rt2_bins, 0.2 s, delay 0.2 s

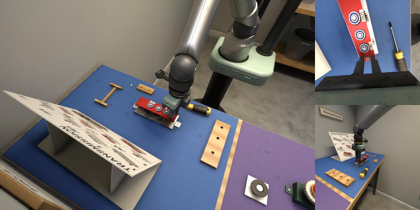R 576 -121 930, 0 0 -100, -98 19 0, 18. Camera 977 -17 1496, -56 -25 -79, -45 89 5

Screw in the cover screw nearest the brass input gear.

0 128 128 128 128 128 168 255
